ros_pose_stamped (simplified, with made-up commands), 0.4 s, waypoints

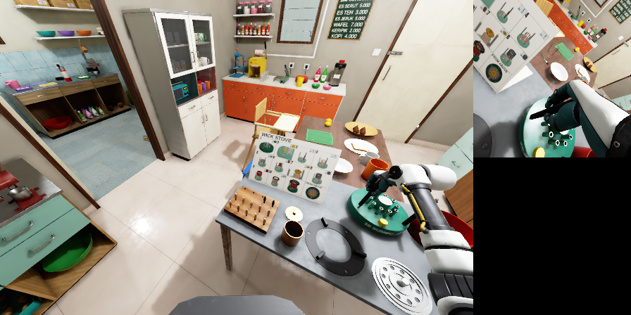R 503 -594 185, 0 0 -100, 99 -16 0, 8, tips 15 32 125, 24 56 125, 6 56 125, -10 43 56, -22 42 51. Base. Head -1 39. Camera 80 -8 727, 77 -1 -64, -2 -100 0
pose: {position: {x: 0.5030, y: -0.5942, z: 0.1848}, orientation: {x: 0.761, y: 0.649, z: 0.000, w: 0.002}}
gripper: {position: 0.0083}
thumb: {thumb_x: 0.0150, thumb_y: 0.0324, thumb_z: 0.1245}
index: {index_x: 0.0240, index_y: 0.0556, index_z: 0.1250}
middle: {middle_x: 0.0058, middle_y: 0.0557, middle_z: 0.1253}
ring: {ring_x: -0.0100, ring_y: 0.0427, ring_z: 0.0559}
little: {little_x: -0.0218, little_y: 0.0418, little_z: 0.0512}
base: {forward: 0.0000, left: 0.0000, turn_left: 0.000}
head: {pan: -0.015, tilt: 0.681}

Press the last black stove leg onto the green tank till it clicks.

pose: {position: {x: 0.5031, y: -0.5966, z: 0.1819}, orientation: {x: 0.761, y: 0.649, z: -0.002, w: 0.004}}
gripper: {position: 0.0000}
thumb: {thumb_x: 0.0153, thumb_y: 0.0410, thumb_z: 0.1220}
index: {index_x: 0.0230, index_y: 0.0516, index_z: 0.1235}
middle: {middle_x: 0.0057, middle_y: 0.0518, middle_z: 0.1240}
ring: {ring_x: -0.0105, ring_y: 0.0416, ring_z: 0.0570}
little: {little_x: -0.0214, little_y: 0.0416, little_z: 0.0514}
base: {forward: -0.0003, left: -0.0006, turn_left: 0.000}
